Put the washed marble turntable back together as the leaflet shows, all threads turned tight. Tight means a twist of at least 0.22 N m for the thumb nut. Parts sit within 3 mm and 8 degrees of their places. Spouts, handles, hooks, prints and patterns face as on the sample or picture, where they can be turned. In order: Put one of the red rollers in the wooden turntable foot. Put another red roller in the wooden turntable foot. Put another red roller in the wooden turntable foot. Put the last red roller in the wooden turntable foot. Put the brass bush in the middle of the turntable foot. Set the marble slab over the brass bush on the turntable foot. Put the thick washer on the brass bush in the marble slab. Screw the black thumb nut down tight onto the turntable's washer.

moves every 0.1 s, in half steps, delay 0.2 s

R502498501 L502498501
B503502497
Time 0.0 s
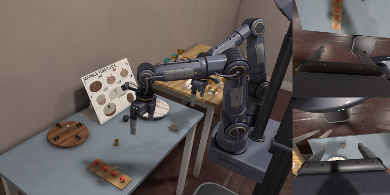C530 R582679561500600500443500418110e644584591 L507660470500600500557500582110e585587472

B512508490
B525516480
R496502501 B536523471
L496502501 B545528463
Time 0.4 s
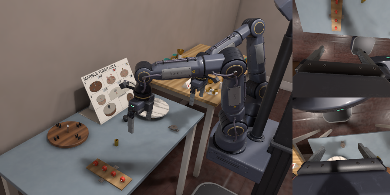C530 R581679562500600500442500419110e642584591 L505659472500600500558500581110e581587473

B550532459
B551532458
B549531459
B545528463
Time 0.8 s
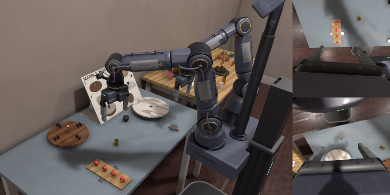C530 R560679571500600500433500426110e628584593 L474660491500600500567500574110e555587482

B537523470
B528517477
B515509487
hold
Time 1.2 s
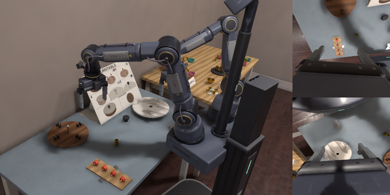C530 R543680582500600500425500433110e613584597 L450660511500600500574500567110e528587494

hold
hold
hold
hold
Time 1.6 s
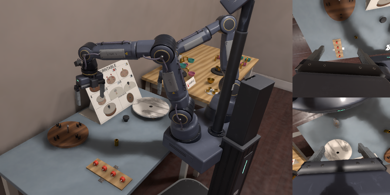C530 R543679583500600500425500434110e610584598 L448659514500600500575500566110e524587497

hold
hold
L509506495
L513516487500498500460
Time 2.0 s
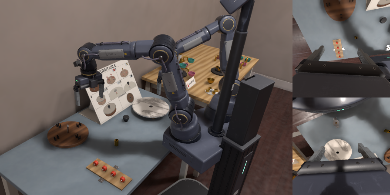C530 R542679584500600500425500434110e610584598 L448660514500600500575500566110e523587497

L525532476500496500460
L535544465500494500460
L545558455500492500500
L550566447500492500460
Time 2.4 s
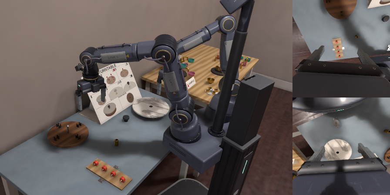C530 R542679584500600500425500434110e610584598 L451665510500600500574500567109e525586496

L555572444500492500461
L554572445500492500500
L554572445500492500500
L555572444500492500500
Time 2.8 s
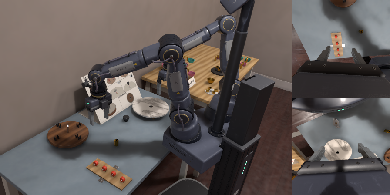C530 R542679584500600500425500434110e610584598 L461680499501600500570500571070e530585495

L554572445498492501500
L555574444498490501500
L554572445500490500500
L554570445500492500500
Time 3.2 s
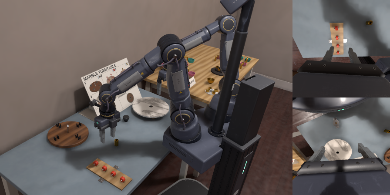C530 R542679584500600500425500434110e610584598 L472696488500600500565500576048e530585494

L552570446500492500500
L552572446500492500500
L548570451498492501500
L540566458498494501500
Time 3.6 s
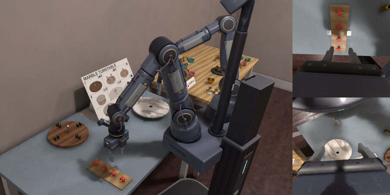C530 R542679584500600500425500434110e610584598 L483712476501600500560499580048e524587494

L528554472500496500500
L519544484
L509530492
L505518497
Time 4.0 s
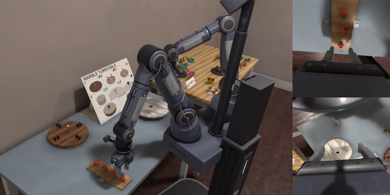C530 R542679584500600500425500434110e610584598 L490725468501600500557499582048e513594490

hold
hold
hold
hold
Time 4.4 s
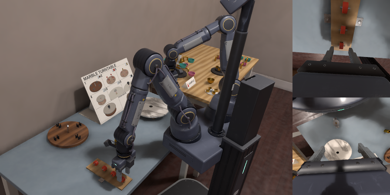C530 R542679584500600500425500434110e610584598 L491729468501600500557499582048e510597487

hold
L503498501
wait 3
L501504502
L501514502
L499524503499500503500
L498528504
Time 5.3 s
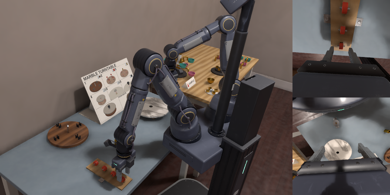C530 R542679584500600500425500434110e610584598 L491730468501600500557500582048e509597487

L499522503
L501514502
L502504499
hold
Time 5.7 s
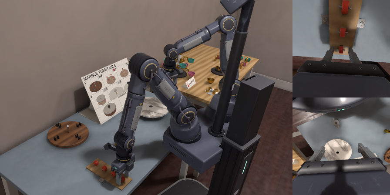C530 R542679584500600500425500434110e610584598 L490735468500600500557500582048e506601485

hold
L503498501500500500460
L503498501500500500460
L503498501500500500460
L502498499500500500460
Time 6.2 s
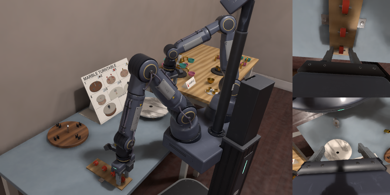C530 R542679584500600500425500434110e610584598 L490735468500600500557500582048e505601484

hold
hold
L503500501
hold
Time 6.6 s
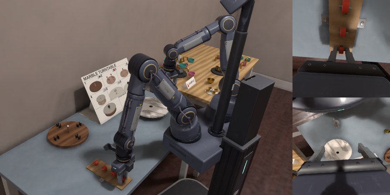C530 R542679584500600500425500434110e610584598 L490735468500600500557500582027e505601484

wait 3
L503490501
L503478501
L497464506500496500500
L489456513500492500500
L479458524500484500500
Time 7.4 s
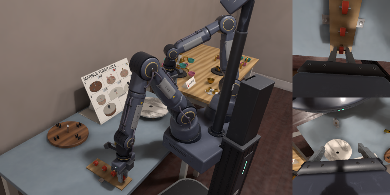C530 R542679584500600500425500434110e610584598 L490733468500600500557500582027e506600485

L467466535500476500500
L457478546500470500500
L448486554501464502500
L447492556501462502500
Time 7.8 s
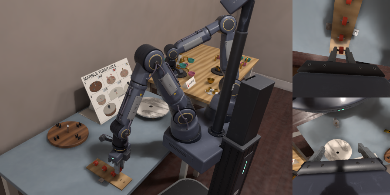C530 R542679584500600500425500434110e610584598 L484725474500600500545500589027e510595492

L446494557500460500500
L447494556500462500500
L446494557501462502500
L446492557501462502500
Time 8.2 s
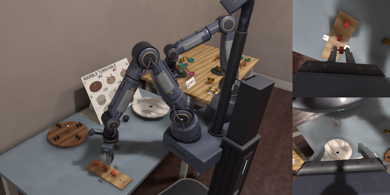C530 R542679584500600500425500434110e610584598 L472723486500600500519500598027e507595500

L447492556500462500500
L446492557500460500500
L446494557501460502500
L446494557501462502500
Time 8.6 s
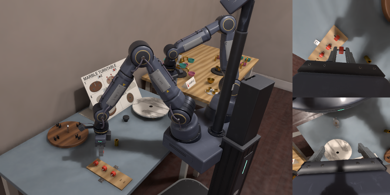C530 R542679584500600500425500434110e610584598 L460722499500600500491500600027e502597509

L447494556501462502500
L447492556500462500500
L446492557500462500500
L447492559501462502500
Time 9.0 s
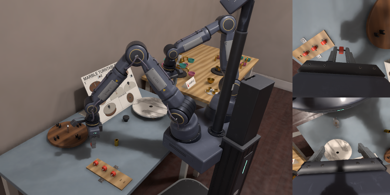C530 R542679584500600500425500434110e610584598 L449721511500600500463500593027e498601519

L447494556501462502500
L447494556501460502500
L447494556500462500500
L453498551500466500500
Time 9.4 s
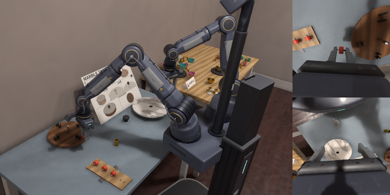C530 R542679584500600500425500434110e610584598 L437720523500600500438500579027e494606529

L459506545501470502500
L472514531501478502500
L482520520501486502500
L492520510
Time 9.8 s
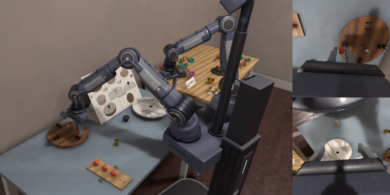C530 R542679584500600500425500434110e610584598 L427721534500600500421500562027e490614537

L499514503500498500500
hold
hold
L502498499
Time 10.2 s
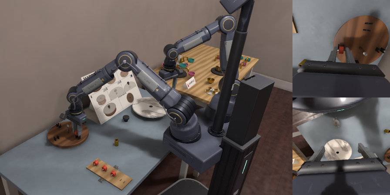C530 R542679584500600500425500434110e610584598 L425725535500600500419500558027e488619540

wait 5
L503498501
L504500502
L506504503499502498500
L506506503
L504506502499502498500
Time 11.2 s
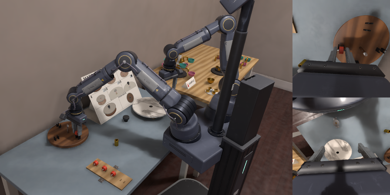C530 R542679584500600500425500434110e610584598 L425725535500600500419500558027e487619540

L503508501
L503506501
L503504501
hold
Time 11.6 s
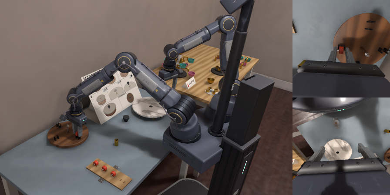C530 R542679584500600500425500434110e610584598 L425727536501600499419502559027e487620540

L503498498
hold
hold
L502500499
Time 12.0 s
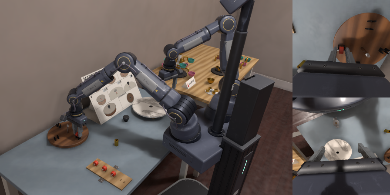C530 R542679584500600500425500434110e610584598 L425728536501600499419501559027e487621540

L503506501
L503510501
L503512501
L502510499
L502506499500500500515
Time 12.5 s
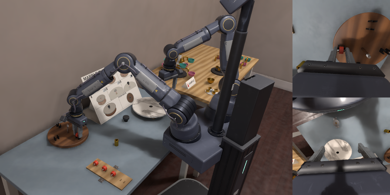C530 R542679584500600500425500434110e610584598 L425729536501600499419501559027e486622541

hold
L503500501
L503498501
hold
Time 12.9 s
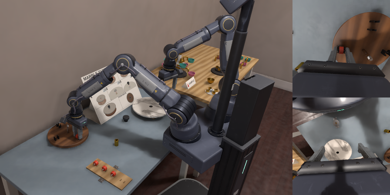C530 R542679584500600500425500434110e610584598 L425731536501600499419502559027e485623541

hold
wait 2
L502488499
L503476498
L507464496500502500500
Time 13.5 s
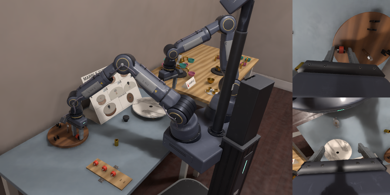C530 R542679584500600500425500434110e610584598 L425731536501600499419502559042e485623541

L513456490500508500506
L520458479500516500500
L528466469500522500500
L538482459500530500500
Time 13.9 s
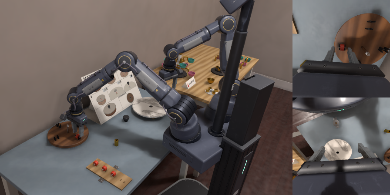C530 R542679584500600500425500434110e610584598 L426725535501600499421502561042e488618539

L545494455500536500500
L549498448500538500500
L549498448500538500500
L549500448500538500500
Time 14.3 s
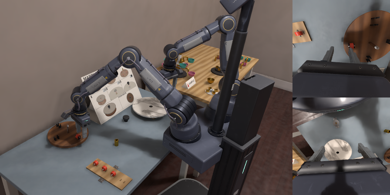C530 R542679584500600500425500434110e610584598 L433721527501600499435501576048e492610533

L549500448500538500500
L548500447500538500500
L548500447500538500500
L549500448500538500500
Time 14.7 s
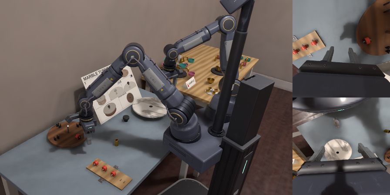C530 R542679584500600500425500434110e610584598 L443721516501600499459501591048e495604524

L547500449500538500500
L549500448500538500500
L549500448500538500500
L550500450500538500500
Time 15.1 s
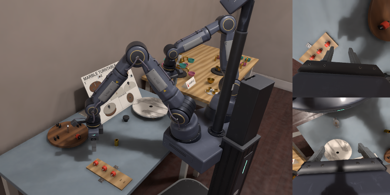C530 R542679584500600500425500434110e610584598 L453722505500600499486501599048e499600514

L549502448500538500500
L549502448500538500500
L549500448500538500500
L549500448500538500500
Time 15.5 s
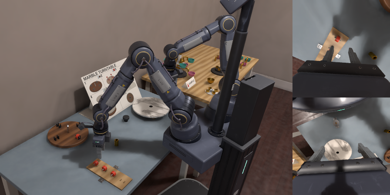C530 R542679584500600500425500434110e610584598 L463722494500600499515501599048e503597505

L547500449500536500500
L543506454500534500500
L538512462500530500500
L528520472500522500500
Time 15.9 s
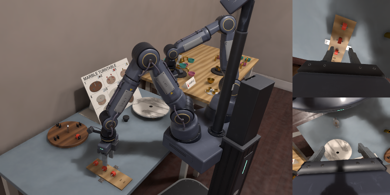C530 R542679584500600500425500434110e610584598 L473723483500600500541501591048e508595497

L518522483500512500500
L511520491500506500500
L505514497
L502508499
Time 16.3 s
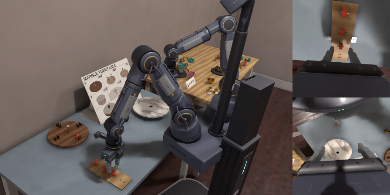C530 R542679584500600500425500434110e610584598 L478726477500600500555500583048e507597493

hold
hold
hold
L503504501
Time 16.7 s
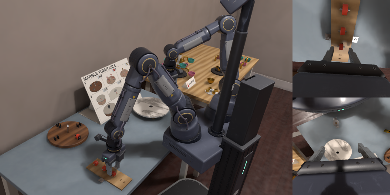C530 R542679584500600500425500434110e610584598 L479729476500600500557500582048e505598492

L502514499
L502522499
L500526500
L500522500
L502514499
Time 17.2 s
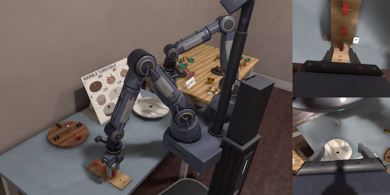C530 R542679584500600500425500434110e610584598 L479732476500600500557500582048e503600491

hold
hold
hold
L503498501500500500460
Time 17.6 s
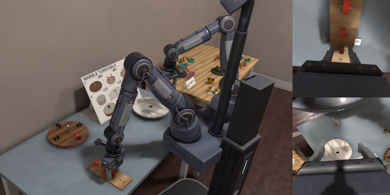C530 R542679584500600500425500434110e610584598 L478735476500600500557500582048e500603490

L503498501500500500460
L503498501500500500460
L502498499500500500460
L502498499500500500471
hold
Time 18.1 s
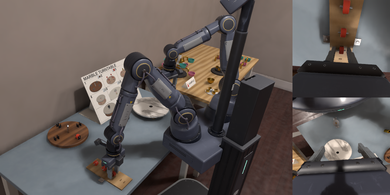C530 R542679584500600500425500434110e610584598 L478735476500600500557500582030e500603490

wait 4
L503488501
L501478502
L498464508
L491458519
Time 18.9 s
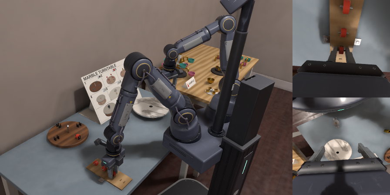C530 R542679584500600500425500434110e610584598 L478735476500600500557500582027e501602490

L477458536
L463464556
L453476574
L444486586
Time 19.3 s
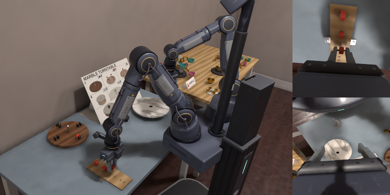C530 R542679584500600500425500434110e610584598 L477728479500600500556500583027e506597495

L441492593e475510552
L443494592500502500500e474514555
L443494592
L442494590
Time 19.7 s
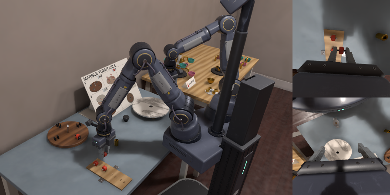C530 R542679584500600500425500434110e610584598 L466724495500600500557500582027e503597504

L442492590
L442492590
L441492593
L443494589
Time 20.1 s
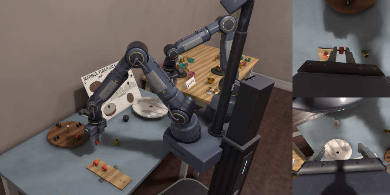C530 R542679584500600500425500434110e610584598 L451723517500600499557500582027e498601515

L443492592
L443492589
L441492593
L443494589501502502500
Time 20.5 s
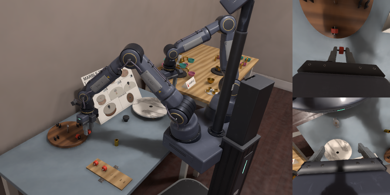C530 R542679584500600500425500434110e610584598 L438721536500600499557500582027e493607526

L448500581
L457506569
L469514550
L480520533
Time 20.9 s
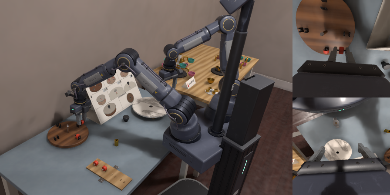C530 R542679584500600500425500434110e610584598 L426721555500600500558500582027e487617536

L490520515
L498514504
L502506499
hold
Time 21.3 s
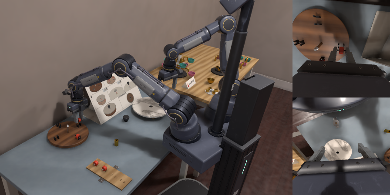C530 R542679584500600500425500434110e610584598 L421725563500600500558500581027e484625541

hold
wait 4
L503498501502500499500
L503500501503498498500
L503506501
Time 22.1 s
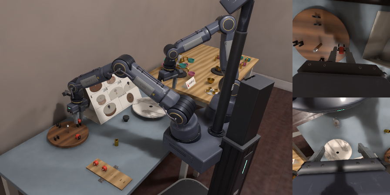C530 R542679584500600500425500434110e610584598 L421726563500600500558500581027e484626541

L503508501502500499500
L503506501
L502502499
hold
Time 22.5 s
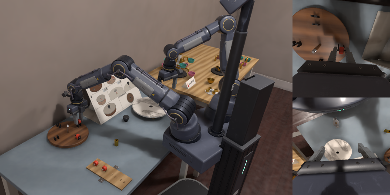C530 R542679584500600500425500434110e610584598 L421727563501600502557498582027e483627540

L503500498
hold
hold
L503500501
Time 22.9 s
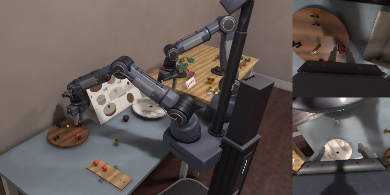C530 R542679584500600500425500434110e610584598 L420728563501600502558498582027e483627540

L503504501
L503510501
L502512499
L502510499
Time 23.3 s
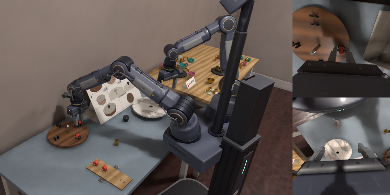C530 R542679584500600500425500434110e610584598 L421729563501600502558498582027e483628540

L503506501500500500515
hold
hold
hold
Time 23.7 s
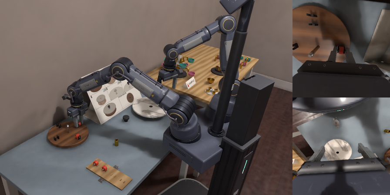C530 R542679584500600500425500434110e610584598 L421731563501600502558498582027e482629540

L502498499
hold
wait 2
R509502507500496500500 L503488501
R518506515500490500500 L503476498
